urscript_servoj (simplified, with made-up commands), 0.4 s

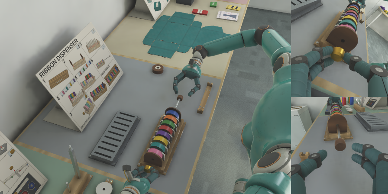R joints 45 83 -38 95 161 -61 -15, 459 -236 837, 4 96 -29, 100 -4 1, 46, tips 0 -32 145, 12 31 146, -12 31 147. L joints 69 90 -64 102 162 -52 19, 455 209 839, 0 -90 -44, -86 -23 46, 16, tips 0 15 144, 12 -20 147, -12 -18 147. Torso joints 382. Base. Camera 235 762 1750, 28 -68 -68, -93 -37 -1
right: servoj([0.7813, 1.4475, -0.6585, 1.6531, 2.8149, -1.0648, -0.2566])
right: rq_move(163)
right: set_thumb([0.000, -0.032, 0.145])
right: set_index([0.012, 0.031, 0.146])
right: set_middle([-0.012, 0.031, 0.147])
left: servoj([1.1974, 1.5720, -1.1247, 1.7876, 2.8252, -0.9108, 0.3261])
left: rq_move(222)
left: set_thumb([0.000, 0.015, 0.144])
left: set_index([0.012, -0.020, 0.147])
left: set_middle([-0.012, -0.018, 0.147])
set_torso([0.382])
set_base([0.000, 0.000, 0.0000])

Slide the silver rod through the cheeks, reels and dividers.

right: servoj([0.7684, 1.3975, -0.6207, 1.6688, 2.7489, -1.0403, -0.2050])
right: rq_move(184)
right: set_thumb([0.000, -0.027, 0.145])
right: set_index([0.012, 0.026, 0.146])
right: set_middle([-0.012, 0.026, 0.147])
left: servoj([1.1960, 1.5705, -1.1254, 1.7863, 2.8250, -0.9109, 0.3251])
left: rq_move(252)
left: set_thumb([0.000, 0.000, 0.138])
left: set_index([0.012, -0.004, 0.141])
left: set_middle([-0.012, -0.006, 0.143])
